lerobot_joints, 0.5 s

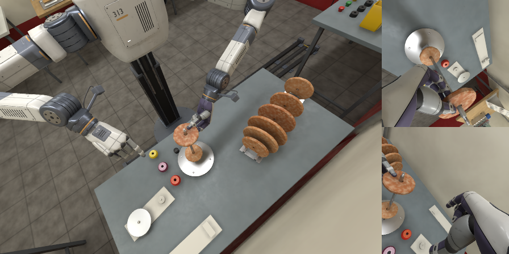R joints 97 84 -103 131 -116 44 -147, 468 -275 1125, 13 6 -99, 90 41 14, 60, tips 15 -5 124, 15 98 125, 6 43 74, -10 41 66, -21 39 59. L joints 74 36 -108 106 -117 15 -5, 494 -56 1018, 16 -99 0, -15 -3 99, 9, tips 13 -20 128, 20 -45 118, 5 -44 114, -10 -38 59, -21 -38 54. Torso joints 830. Base. Camera 797 -174 1634, -45 17 -87, 59 80 -15
{"right_j1.pos": 97.1, "right_j2.pos": 84.5, "right_j3.pos": -103.2, "right_j4.pos": 131.3, "right_j5.pos": -116.3, "right_j6.pos": 44.5, "right_j7.pos": -146.9, "right_grip.pos": 63, "right_thumb_x.pos": 14.8, "right_thumb_y.pos": -4.6, "right_thumb_z.pos": 124.2, "right_index_x.pos": 15.2, "right_index_y.pos": 98.0, "right_index_z.pos": 125.4, "right_middle_x.pos": 6.0, "right_middle_y.pos": 43.2, "right_middle_z.pos": 73.8, "right_ring_x.pos": -10.0, "right_ring_y.pos": 40.6, "right_ring_z.pos": 66.0, "right_little_x.pos": -21.4, "right_little_y.pos": 39.3, "right_little_z.pos": 59.2, "left_j1.pos": 73.8, "left_j2.pos": 36.4, "left_j3.pos": -107.6, "left_j4.pos": 106.1, "left_j5.pos": -116.9, "left_j6.pos": 15.2, "left_j7.pos": -4.7, "left_grip.pos": 9, "left_thumb_x.pos": 13.3, "left_thumb_y.pos": -20.1, "left_thumb_z.pos": 127.8, "left_index_x.pos": 20.4, "left_index_y.pos": -44.7, "left_index_z.pos": 117.7, "left_middle_x.pos": 4.7, "left_middle_y.pos": -43.5, "left_middle_z.pos": 113.5, "left_ring_x.pos": -9.8, "left_ring_y.pos": -37.9, "left_ring_z.pos": 59.1, "left_little_x.pos": -21.1, "left_little_y.pos": -37.7, "left_little_z.pos": 54.4, "t1.pos": 830.3, "forward.pos": 0.0, "left.pos": 0.0, "turn_left.pos": 0.0}

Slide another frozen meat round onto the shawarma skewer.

{"right_j1.pos": 97.0, "right_j2.pos": 84.5, "right_j3.pos": -103.3, "right_j4.pos": 131.3, "right_j5.pos": -116.5, "right_j6.pos": 44.3, "right_j7.pos": -146.8, "right_grip.pos": 63, "right_thumb_x.pos": 14.9, "right_thumb_y.pos": -4.4, "right_thumb_z.pos": 124.0, "right_index_x.pos": 14.9, "right_index_y.pos": 98.8, "right_index_z.pos": 124.8, "right_middle_x.pos": 6.0, "right_middle_y.pos": 43.0, "right_middle_z.pos": 74.0, "right_ring_x.pos": -10.1, "right_ring_y.pos": 40.4, "right_ring_z.pos": 65.8, "right_little_x.pos": -20.8, "right_little_y.pos": 39.6, "right_little_z.pos": 59.3, "left_j1.pos": 63.5, "left_j2.pos": 28.2, "left_j3.pos": -114.9, "left_j4.pos": 87.7, "left_j5.pos": -127.5, "left_j6.pos": 1.4, "left_j7.pos": -0.7, "left_grip.pos": 0, "left_thumb_x.pos": 12.0, "left_thumb_y.pos": -54.9, "left_thumb_z.pos": 119.9, "left_index_x.pos": 19.0, "left_index_y.pos": -33.1, "left_index_z.pos": 110.0, "left_middle_x.pos": 8.0, "left_middle_y.pos": -30.3, "left_middle_z.pos": 100.8, "left_ring_x.pos": -9.9, "left_ring_y.pos": -37.9, "left_ring_z.pos": 58.8, "left_little_x.pos": -20.6, "left_little_y.pos": -37.7, "left_little_z.pos": 55.1, "t1.pos": 831.4, "forward.pos": 0.0, "left.pos": 0.1, "turn_left.pos": 0.0}
